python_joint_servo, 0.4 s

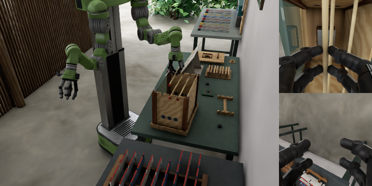R joints 62 -8 67 75 138 122 -42, 331 -666 352, 27 -51 -82, -39 72 -57, 46, tips 18 -31 147, 18 31 147, -18 31 147, -18 -31 147. L joints -24 36 51 29 115 151 -19, 606 -25 338, 6 3 -100, 94 34 6, 5, tips 18 10 147, 18 -11 147, -18 -10 147, -18 11 147. Torso joints 731. Base. Camera 1429 -1198 1085, -60 60 -54, 72 69 -4
right.servo_j([1.081, -0.139, 1.169, 1.305, 2.401, 2.135, -0.738])
right.gripper.move(0.046)
right.move_thumb(0.018, -0.031, 0.147)
right.move_index(0.018, 0.031, 0.147)
right.move_middle(-0.018, 0.031, 0.147)
right.move_ring(-0.018, -0.031, 0.147)
left.servo_j([-0.420, 0.623, 0.894, 0.513, 2.000, 2.632, -0.339])
left.gripper.move(0.005)
left.move_thumb(0.018, 0.010, 0.147)
left.move_index(0.018, -0.011, 0.147)
left.move_middle(-0.018, -0.010, 0.147)
left.move_ring(-0.018, 0.011, 0.147)
torso.move(0.731)
base.move(0.000, 0.000, 0.000)

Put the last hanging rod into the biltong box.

right.servo_j([1.080, -0.141, 1.170, 1.306, 2.400, 2.137, -0.739])
left.servo_j([-0.470, 0.667, 0.739, 0.569, 2.102, 2.585, -0.249])
left.gripper.move(0.000)
left.move_thumb(0.018, 0.005, 0.145)
left.move_index(0.018, -0.006, 0.145)
left.move_middle(-0.018, -0.004, 0.145)
left.move_ring(-0.018, 0.005, 0.145)
